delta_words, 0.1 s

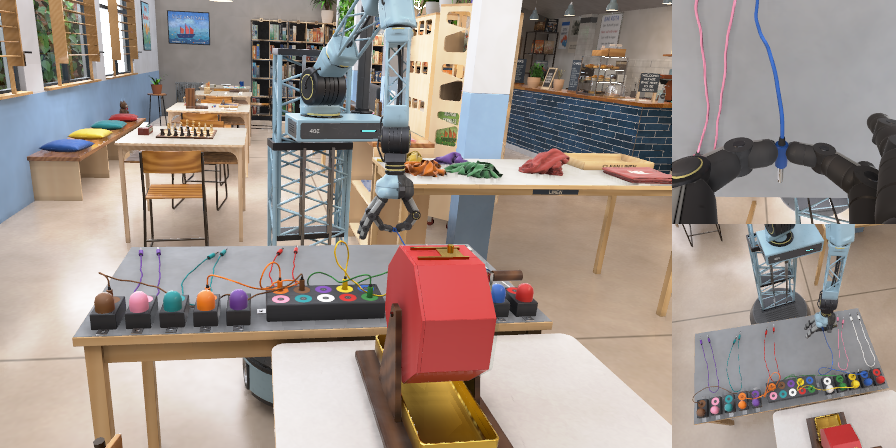R 197 504 1528, 4 100 -7, -100 4 -6, 7, tips 0 -18 157, 30 97 175, 0 12 160, -30 97 175. Base. Camera 614, 1 31 95, 100 -4 0

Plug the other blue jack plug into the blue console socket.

R left 11 up 12 near 22 tipnear 4 cw 2 tipright 3 close 7t500505498i500498500m500493496r500498500 B500500500
